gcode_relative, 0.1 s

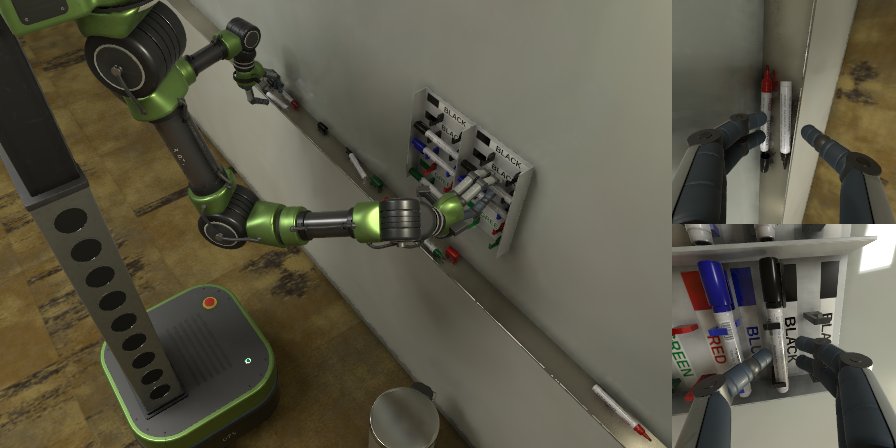R 595 -549 307, 99 -1 10, -10 1 99, 25, tips 0 -22 145, 12 20 147, -12 20 147. L 559 300 43, 54 -1 -84, -84 0 -54, 38, tips 0 28 146, 12 -27 147, -12 -27 147. Base. Camera -121 -1077 1153, 36 55 -75, 82 -57 -2

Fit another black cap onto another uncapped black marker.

T1 G91 G1 X-10.6 Y-0.4 Z0.5 A0.0 B0.0 C0.0 S25.1
T2 G91 G1 X0.0 Y0.0 Z0.0 A0.0 B0.0 C0.0 S38.0
